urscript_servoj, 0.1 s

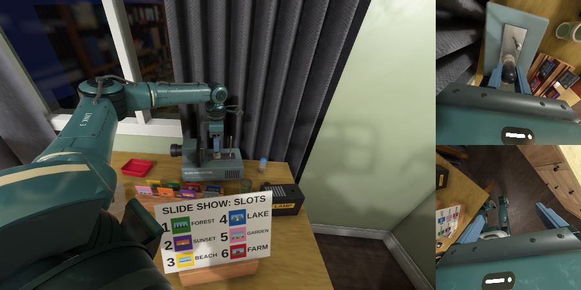R joints 159 49 -124 101 -46 105 -136, 353 -264 415, 0 0 -100, 0 -100 0, 110. L joints 107 62 -113 83 99 -83 -28, 498 416 133, 1 0 -100, -73 -68 -1, 26. Torso joints 339. Base. Head 41 34. Camera 96 58 505, 62 54 -56, 66 -75 0
servoj([2.7767, 0.8549, -2.1719, 1.7564, -0.8013, 1.8335, -2.3727]) # right
rq_move(0) # right
servoj([1.8631, 1.0812, -1.9669, 1.4469, 1.7195, -1.4445, -0.4930]) # left
rq_move(195) # left
set_torso([0.339])
set_base([0.000, 0.000, 0.0000])
set_head([0.7173, 0.5987])

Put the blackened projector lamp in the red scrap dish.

servoj([1.8668, 1.0819, -1.9642, 1.4491, 1.7200, -1.4507, -0.4913]) # left
rq_move(216) # left
set_base([0.000, 0.000, -0.0003])
